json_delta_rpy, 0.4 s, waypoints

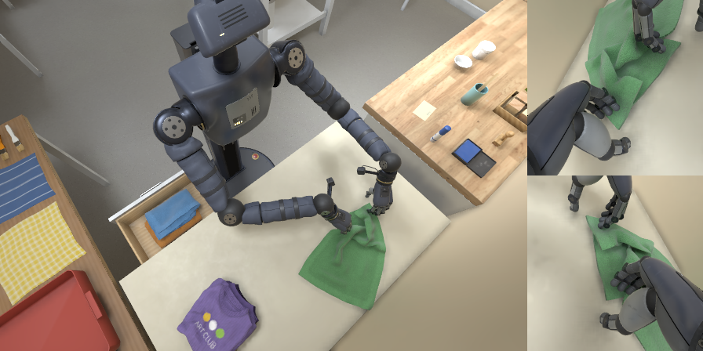R 579 92 823, -4 -3 -100, 81 58 -5, 45, tips 15 17 125, 21 77 125, 4 77 126, -13 78 122, -28 80 109. L 618 260 819, -5 3 -100, -80 60 5, 46, tips 15 -16 124, 21 -77 126, 4 -77 125, -12 -78 121, -28 -79 109. Base. Camera 557 -291 1839, -29 26 -92, 63 77 2

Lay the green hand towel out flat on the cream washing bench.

{"right": {"position": {"x": -8.5, "y": -14.2, "z": -2.1}, "rotation": {"roll": 0.0, "pitch": 0.5, "yaw": 0.0}, "middle": {"middle_x": 0.0, "middle_y": 0.1, "middle_z": 0.0}, "ring": {"ring_x": 0.4, "ring_y": 0.4, "ring_z": -0.1}, "little": {"little_x": 0.1, "little_y": -0.3, "little_z": -0.1}}, "left": {"position": {"x": -10.1, "y": -7.4, "z": -2.7}, "rotation": {"roll": 0.1, "pitch": 0.3, "yaw": 0.0}, "thumb": {"thumb_x": 0.1, "thumb_y": 0.3, "thumb_z": 0.3}, "index": {"index_x": 0.2, "index_y": -0.3, "index_z": 0.1}, "middle": {"middle_x": 0.5, "middle_y": -0.6, "middle_z": 0.7}, "little": {"little_x": 0.1, "little_y": 0.4, "little_z": 0.2}}}
